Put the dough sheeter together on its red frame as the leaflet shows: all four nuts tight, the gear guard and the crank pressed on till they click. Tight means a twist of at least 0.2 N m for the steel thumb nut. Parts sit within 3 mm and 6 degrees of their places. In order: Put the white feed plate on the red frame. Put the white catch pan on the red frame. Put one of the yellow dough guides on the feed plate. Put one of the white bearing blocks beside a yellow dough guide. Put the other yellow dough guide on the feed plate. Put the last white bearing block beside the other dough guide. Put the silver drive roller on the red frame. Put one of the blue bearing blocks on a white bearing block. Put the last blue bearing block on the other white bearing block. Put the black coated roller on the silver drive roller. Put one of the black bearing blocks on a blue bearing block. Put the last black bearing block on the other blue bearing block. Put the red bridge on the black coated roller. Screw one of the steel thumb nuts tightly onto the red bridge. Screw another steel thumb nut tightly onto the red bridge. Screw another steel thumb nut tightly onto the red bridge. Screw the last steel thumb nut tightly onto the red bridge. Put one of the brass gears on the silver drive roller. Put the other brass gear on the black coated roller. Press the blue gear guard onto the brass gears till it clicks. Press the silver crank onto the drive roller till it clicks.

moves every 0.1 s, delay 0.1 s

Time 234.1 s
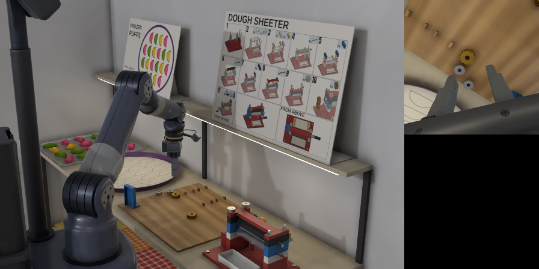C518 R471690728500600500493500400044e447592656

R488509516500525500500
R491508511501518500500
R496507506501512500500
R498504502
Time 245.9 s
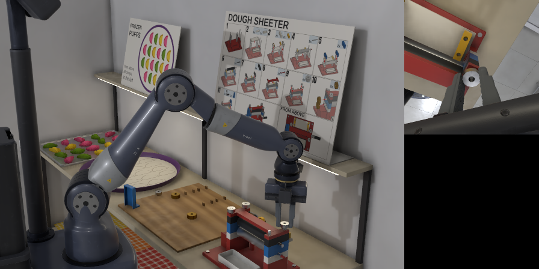C518 R556678600501600500591499458023e481580594

R499501501501560500500
R499501501501560500500
R499501501500559500500
R499501501500560500500
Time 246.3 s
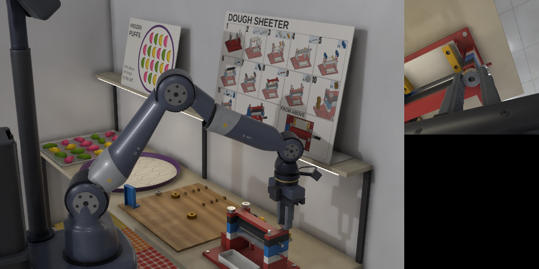C518 R556678600501600500536500407023e481579594

R499501501501560500500
R499501501501560500500
R499501501501559500500
R499501501501559500500
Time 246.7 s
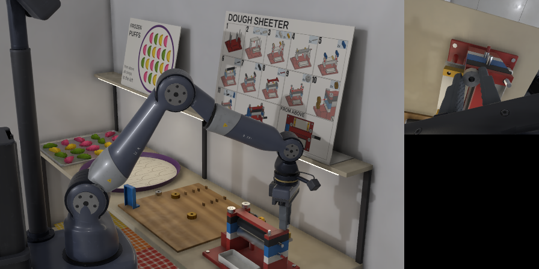C518 R556678600501600500450500413023e481580594

R499501501501560500500
R499501501500560500500
R499501500500561500504
R499501500500559500500
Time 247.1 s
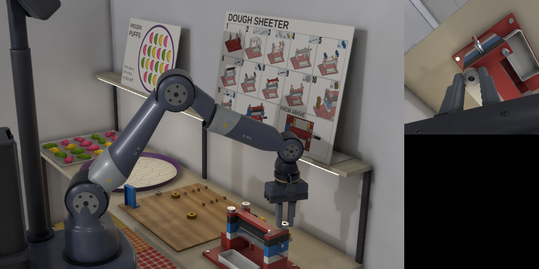C518 R556678600500600500400500495023e481580594

R499501500500559500500
R499501500500560500500
R499501500500560500500
R499501501500556500510
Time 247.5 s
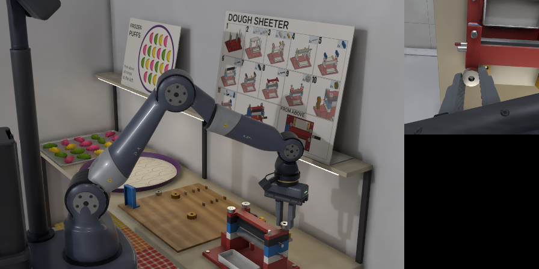C518 R556678600501600500425500566023e481580594

R498501501500536500500
R499499500500514500500
R499499499
hold
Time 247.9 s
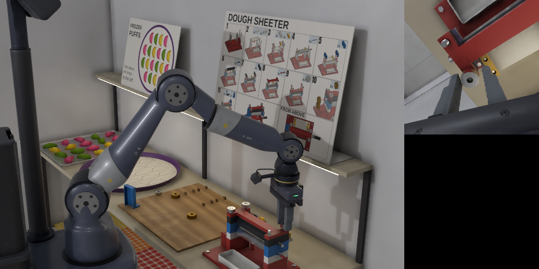C518 R556678600500600500470500595033e481580594

hold
hold
R499499500500475500500
R499499500500451500500
R500499500500442500500
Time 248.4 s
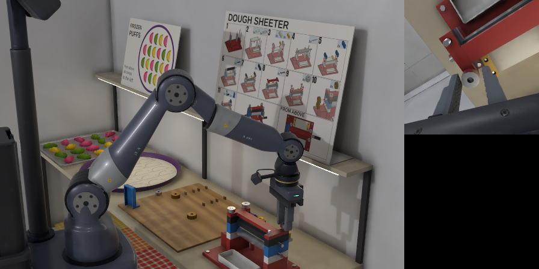C518 R556678600500600500456500590033e481580594

R500499499500440500500
R499500499501440500500
R499499499501440500500
R499499500500440500500
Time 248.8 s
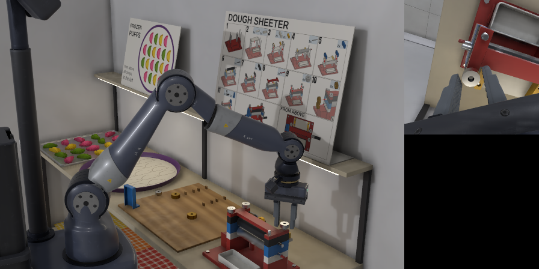C518 R556678600500600500403500523033e481580594

R499499500500440499500
R499500500500439500500
R499499499500440500500
R499500500500441500500
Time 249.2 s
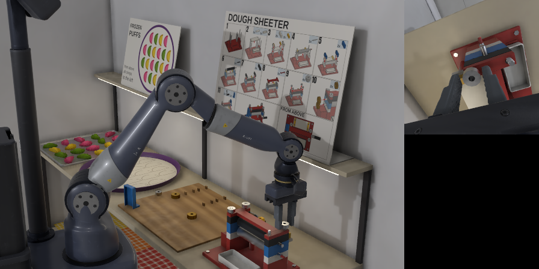C518 R556678600500600500421501438033e481580594

R499499500500440500500
R499499500500440500500
R500499499500440500500
R500500499500439500500
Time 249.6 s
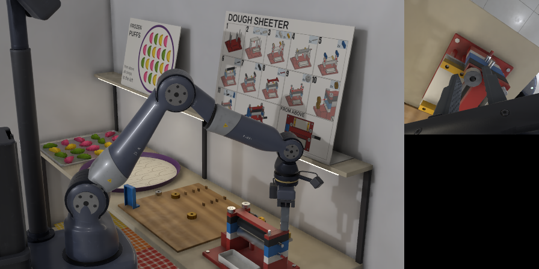C518 R556678600500600500510500401033e481580594

R499500500500441500500
R499499500500440500500
R499499500500440500500
R499499499500441500500
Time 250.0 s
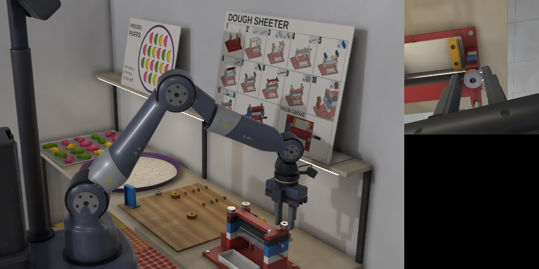C518 R556678600500600500577500437033e481580594

R499500499500439500500
R499499499500439500500
R499499500500439500500
R500499500501440499500
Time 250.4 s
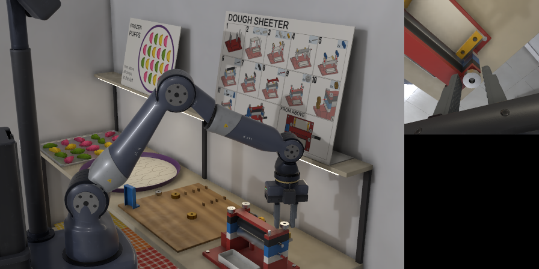C518 R556678600500600500598500520033e481580594

R500500500501440499500
R499500499500439500500
R499499500499444500483
R499499500500464500500
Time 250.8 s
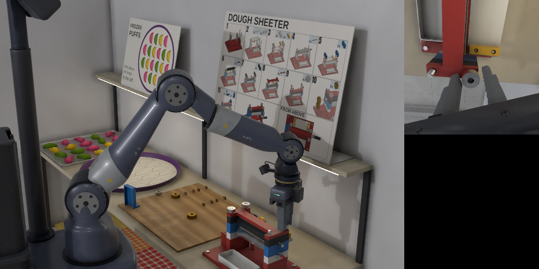C518 R556678600500600501545499589033e481580594

R499499500500485500500
hold
hold
R500499501501526499500
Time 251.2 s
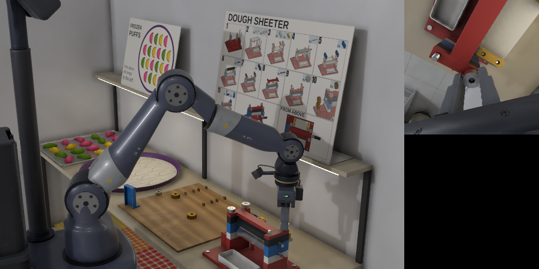C518 R556678600500600500513500599023e481580594

R500499501500551499504
R500499501500561500500
R500499501500561500500
R500499501500561500500
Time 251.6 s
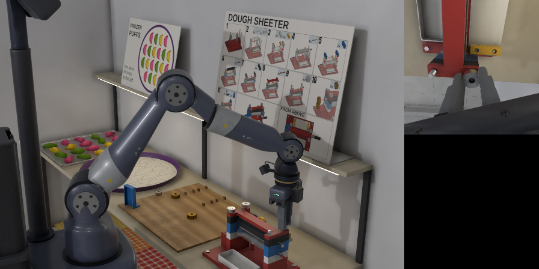C518 R556679600500600500574500568022e481580594

R500499500500560500500
R500499500500561500500
R499499500500561500500
R499499500500560500500
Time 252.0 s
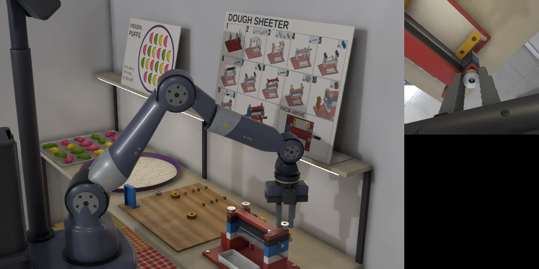C518 R556679600500600500600500496022e481580594

R499499500500560500500
R499499500500559500500
R499499501500560500500
R498499501500560500500
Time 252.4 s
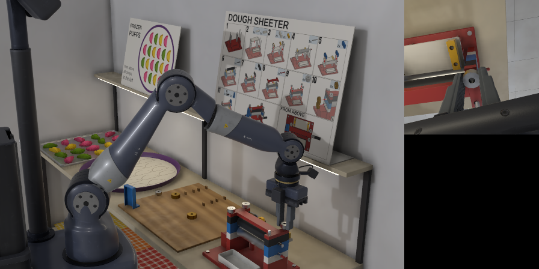C518 R556679600500600500559500419022e481580594

R498499501500560500500
R498499501500559500500
R498499501500560500500
R498499501500561500500
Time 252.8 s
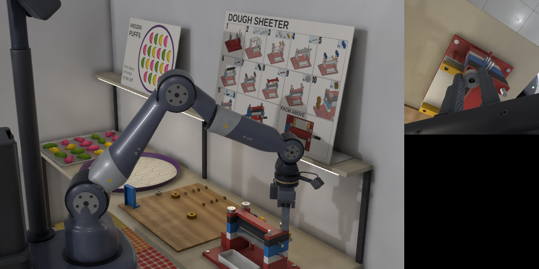C518 R556679600500600500474500403022e481580594

R498499501500561500500
R498499502500561500500
R499499502500560500500
R499499502501560500500
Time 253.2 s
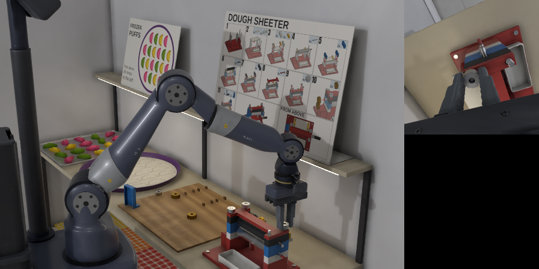C518 R556679600500600500408500461022e481580594

R499499502501561500500
R499499502500560500500
R499499502500561500500
R500499502501561500500
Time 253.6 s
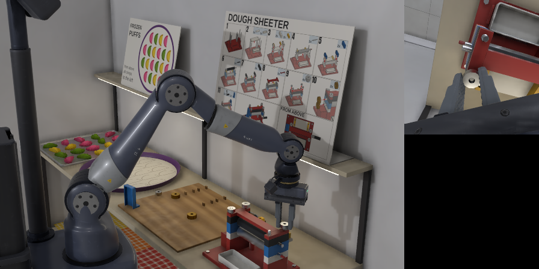C518 R556679600500600500418500557022e481580594

R500499502501556500511
R500499502500537499500
R499500501500514500500
R499500499500503500500
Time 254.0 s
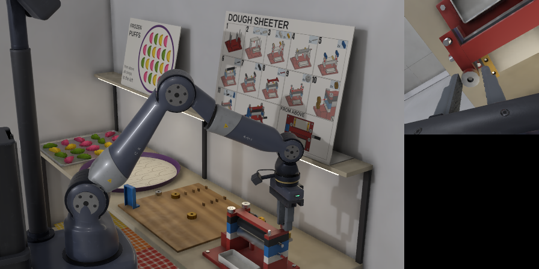C518 R556679600500600500468500595034e481580594

hold
hold
R499499500
R499499500500496500500
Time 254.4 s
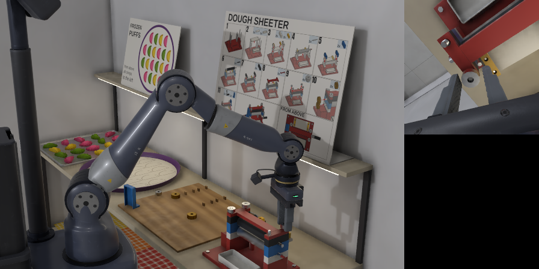C518 R556679600500600500470500596033e481580594

R499499500500475500500
R499499500500453500500
R499499500500442500500
R499499499501440500500
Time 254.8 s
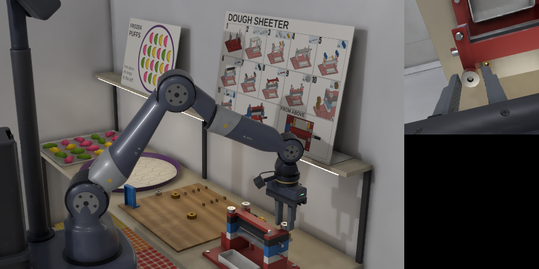C518 R556679600500600500430500572033e481580594

R499499499501440500500
R499500499500440500500
R499500500500440500500
R499499500500440500500
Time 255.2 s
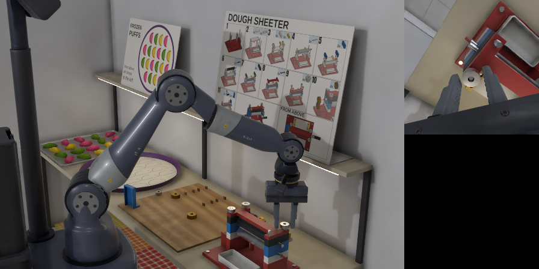C518 R556679600500600500400500491033e481580594

R500499500500439499500
R500499500500439499500
R499499500500440500500
R499499499500439500500
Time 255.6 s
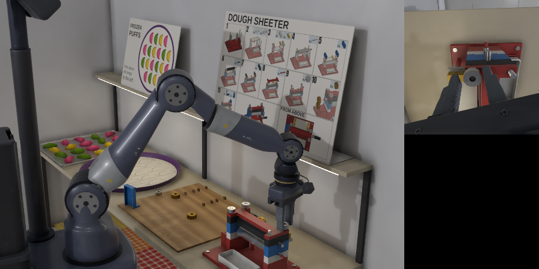C518 R556679600501600500446501416033e481580594

R499500499500440500500
R499500499500440500500
R499500500500440500500
R499499500500441500500
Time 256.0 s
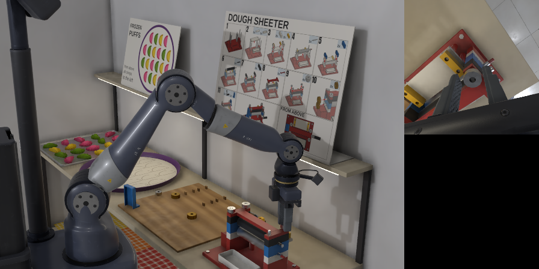C518 R556679600501600501531500405033e481580594

R499499500500439500500
R499499500500439500500
R499499499500441500500
R500499499500440499500
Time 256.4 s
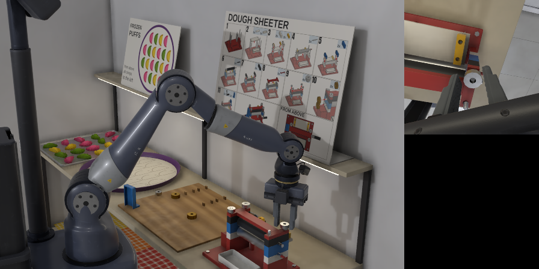C518 R556679600500600501594500466033e481580594

R500500499500441499500
R499500500500441500500
R499499500500441500500
R499499500500439500500
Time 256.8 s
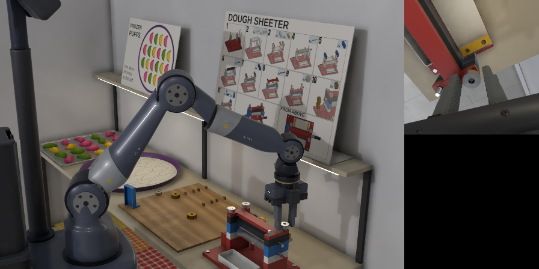C518 R556679600500600501580500560033e481580594

R499499500500439499500
R499499500500444499483
R499499499500464500500
R499500499500486500500
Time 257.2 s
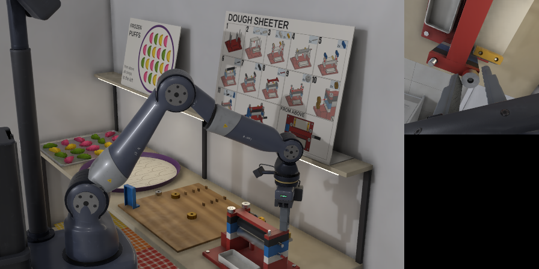C518 R556679600501600500519500598028e481580594

R500500501
hold
hold
R500500501500500500493
R500500501500500500504
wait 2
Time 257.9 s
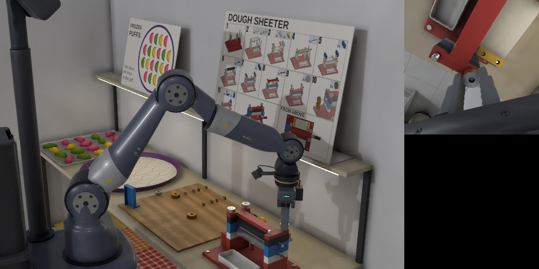C518 R556679600500600500513500599022e481580594

R500500501500525500500
R500500501500550500500
R500500501500560500500
R500500501500561500500
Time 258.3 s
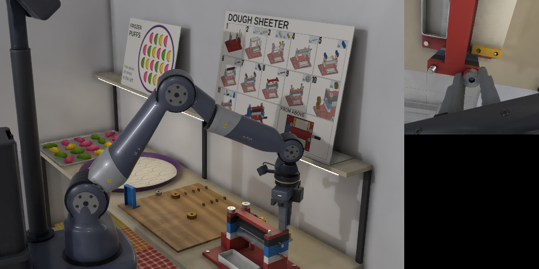C518 R556679600500600500556500583022e481580594

R500500501500561500500
R499500501500562500500
R499500501500562500500
R499500501500561500500
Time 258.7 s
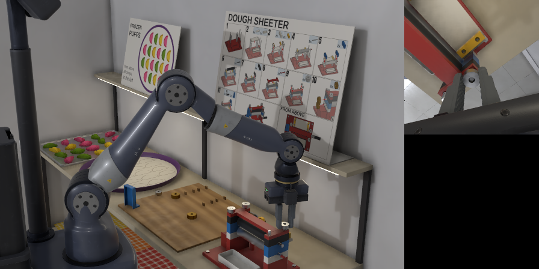C518 R556679600500600500600500508022e481580594

R499500501500562500500
R499500501500561500500
R499500501500560500500
R499500501500562500500
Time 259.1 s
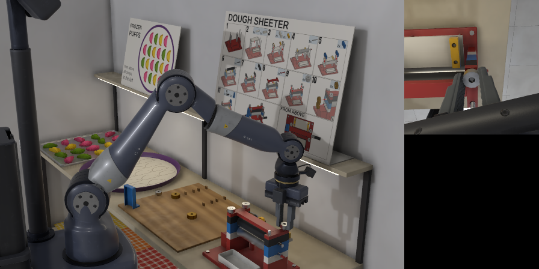C518 R556679600500600500569500427022e481580594

R499500501500562500500
R499500501500562500500
R499500501500561500500
R499500501500561500500
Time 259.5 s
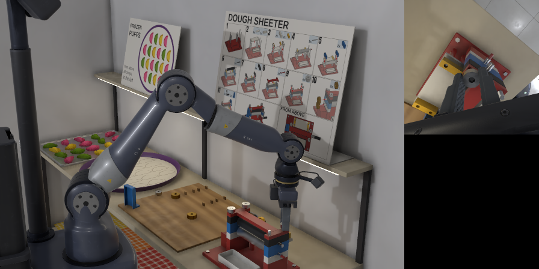C518 R556679600500600500485500401022e481580594

R499500501500561500500
R499500501500561500500
R499500501500561500500
R499500502500560500500
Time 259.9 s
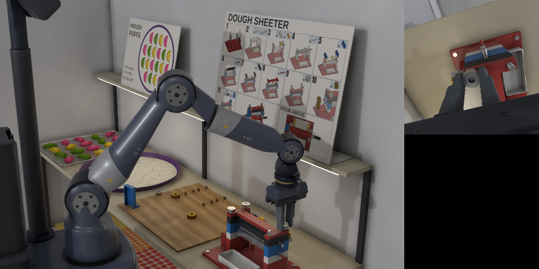C518 R556679600500600500413501450022e481580594

R499500502500560500500
R499500502500562500500
R499500502501562500500
R499500502501562500500
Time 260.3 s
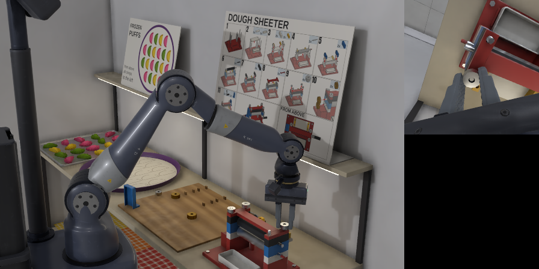C518 R556679600500600500411500546022e481580594

R499500502500561500500
R499500502500557500511
R500500501500538500500
R500500501500516500500
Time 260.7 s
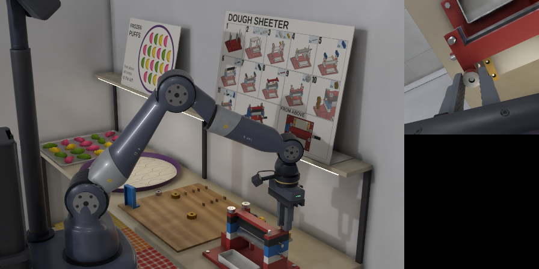C518 R556679600500600500463500593027e481580594

R499499500500504500500
R499499500
hold
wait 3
R499499499500476500500
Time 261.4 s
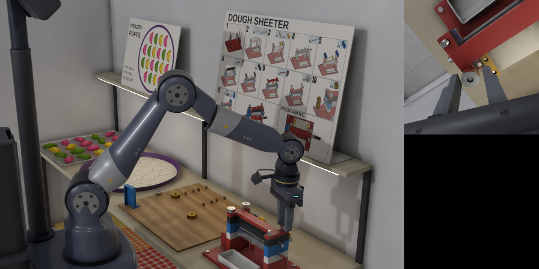C518 R556679600500600500470500595033e482580594

R499499499500451500500
R499499500501441499500
R499500500501440500500
R499500499500439500500
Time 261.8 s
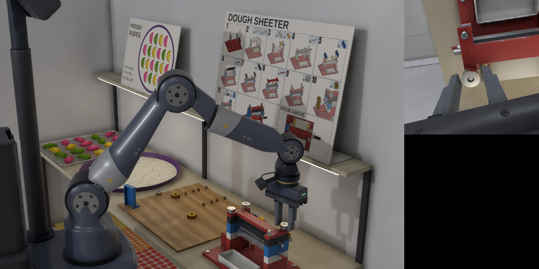C518 R556679600501600501416500555033e481580594

R499500500500440500500
R499499500500441500500
R499499500500439500500
R499499499500440500500
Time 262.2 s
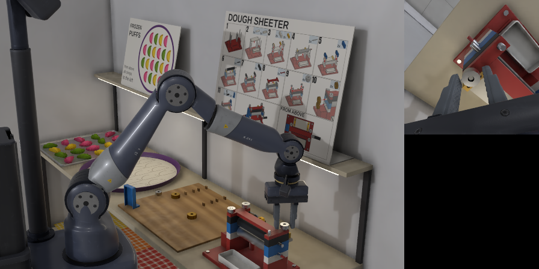C518 R556679600500600500402500480033e482580594

R499499500500440500500
R500499500500440500500
R500499500501440500500
R499500499501441500500
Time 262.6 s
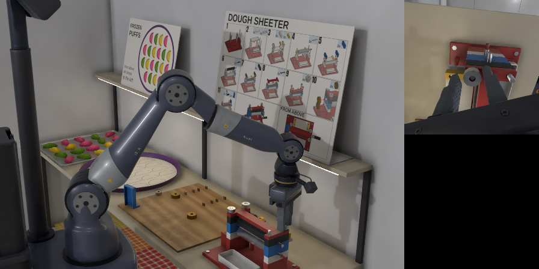C518 R556679600500600500466500406033e482580594

R499500499500441500500
R499499499500439499500
R499499500500439500500
R499499500500441500500
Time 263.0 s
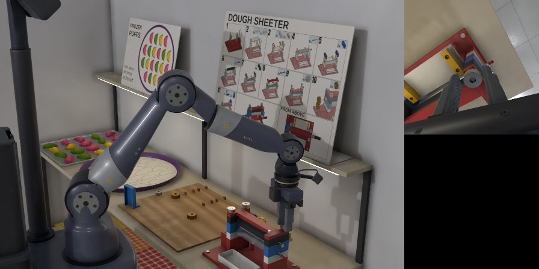C518 R556679600500600501542500409033e481580594

R499500500500441500500
R499499499500440499500
R499499499500441499500
R499499500500440500500
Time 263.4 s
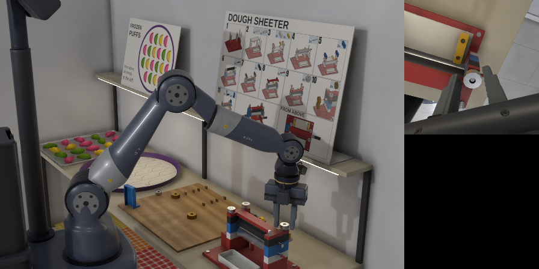C518 R556679600500600501597500476033e481580594

R500500500500440500500
R500500500500440500500
R499499499500441500500
R499499500500441499500
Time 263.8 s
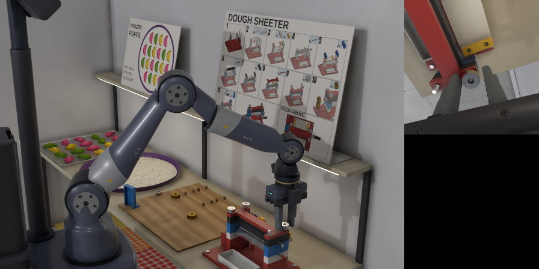C518 R556679600500600501579500562033e482580594

R499499500500445499483
R499499500500464500500
R499499499500485500500
hold
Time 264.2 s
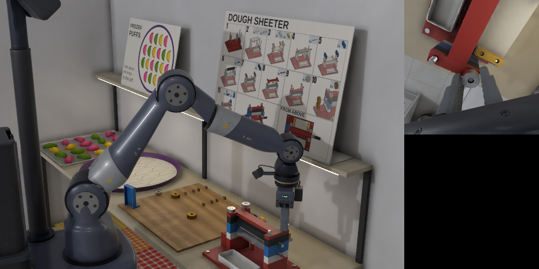C518 R556679600500600500517500599024e481580594

hold
R499499501500500500493
R499499501500500500504
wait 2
R499500501500526500500
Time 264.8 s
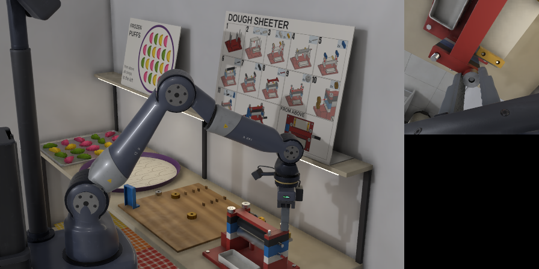C518 R556679600500600500513500599023e481580594

R499500501500551500500
R499500501500560500500
R499500501500561500500
R499500501500561500500
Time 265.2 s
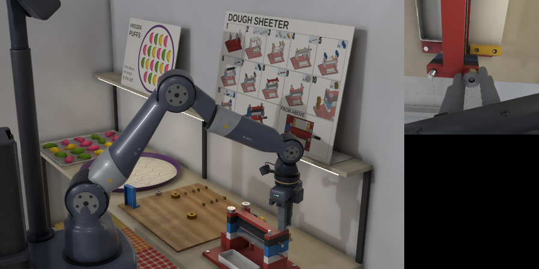C518 R556679600500600500565500576023e481580594

R499500501500562500500
R499500501500561500500
R499500501500560500500
R499500501500561500500
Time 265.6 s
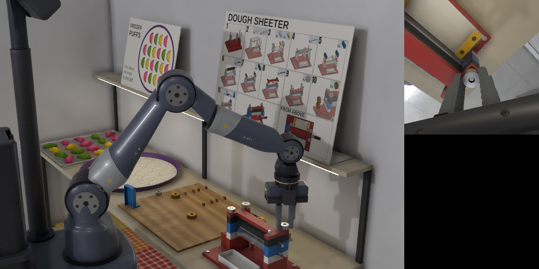C518 R556679600500600500599500486023e481580594

R499500501501562500500
R499500501501562500500
R499500501500562500500
R499500501500562500500
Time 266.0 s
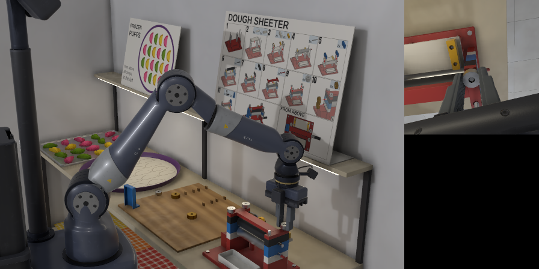C518 R556679600500600500560500420023e482580594

R499500501500561500500
R499500501500562500500
R499500501500561500500
R499500501500562500500
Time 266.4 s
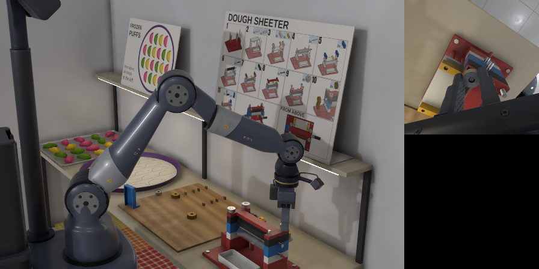C518 R556679600500600500475500403023e482580594

R499500501500562500500
R499500501500561500500
R499500501500562500500
R499500501500561500500
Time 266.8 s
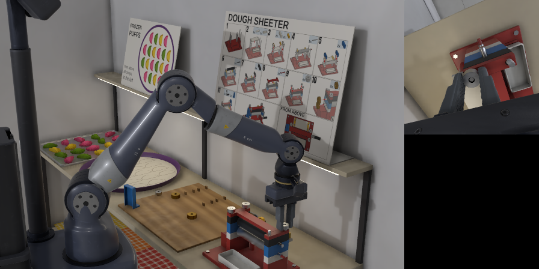C518 R556679600500600500405500470023e482580594

R499500501500561500500
R499500501500561500500
R499500501500561500500
R499500501500561500500
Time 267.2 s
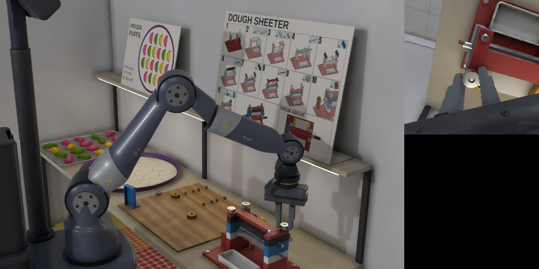C518 R556679600500600500411500546023e482580594

R499500501500557500511
R499500501500537500500
R499500501500516500500
hold
